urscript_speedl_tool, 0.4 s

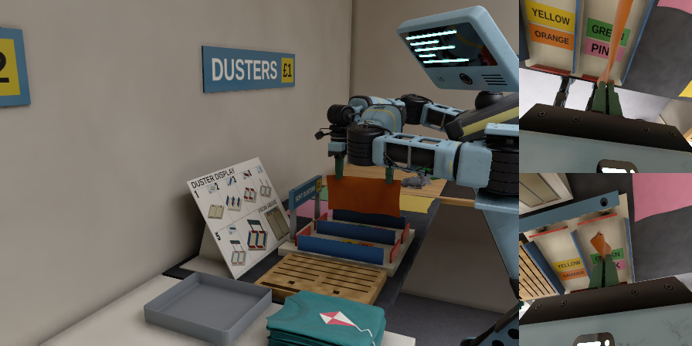R 271 341 1505, 0 100 1, 47 -1 88, 2. L 422 339 1426, 0 100 1, 47 -1 89, 2. Base. Camera 551, 0 21 98, 100 1 0

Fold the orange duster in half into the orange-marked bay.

speedl(in_tool([0.000, 0.000, 0.000, 0.00, 0.00, 0.00]), a=5) # right
rq_move(255) # right
speedl(in_tool([0.000, 0.000, 0.000, 0.00, 0.00, 0.00]), a=5) # left
rq_move(255) # left
set_base([-0.002, 0.121, -0.001])
